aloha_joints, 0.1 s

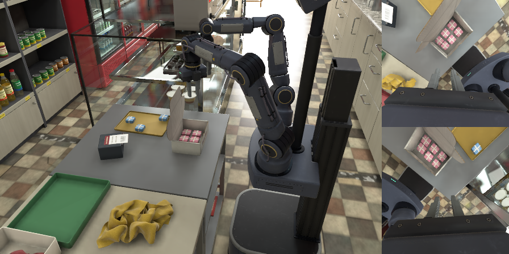R joints -19 14 -1 81 -19 91 -31, 437 -188 1031, 0 -1 -100, 76 -65 0, 27. L joints -24 24 12 76 -21 93 -13, 436 66 1033, 0 0 -100, -77 -64 0, 26. Torso joints 381. Base. Camera 89 1261 1661, 25 -80 -54, -96 -27 -3
[-0.421, 0.419, 0.218, 1.321, -0.372, 1.623, -0.228, 0.24, -0.335, 0.251, -0.015, 1.412, -0.334, 1.590, -0.536, 0.25, 0.381, 0.000, 0.000, 0.000]

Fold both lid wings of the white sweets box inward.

[-0.424, 0.419, 0.217, 1.308, -0.372, 1.635, -0.230, 0.24, -0.342, 0.252, -0.020, 1.399, -0.333, 1.602, -0.537, 0.25, 0.355, 0.000, 0.000, 0.000]
